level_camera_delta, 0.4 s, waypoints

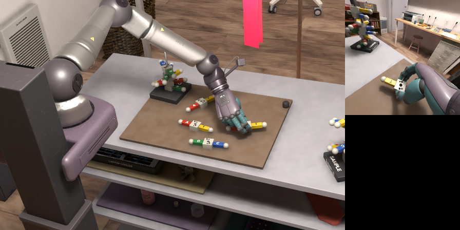R 112 1122 1389, 45 89 0, 0 0 -100, 26, tips 15 25 124, 24 67 125, 7 66 125, -10 41 57, -22 41 52. Base. Camera 1176, -7 60 79, 99 12 0

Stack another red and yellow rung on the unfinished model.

R470443529500464500485t501518495i499492498m499490497r500501499l500501499 B500500500
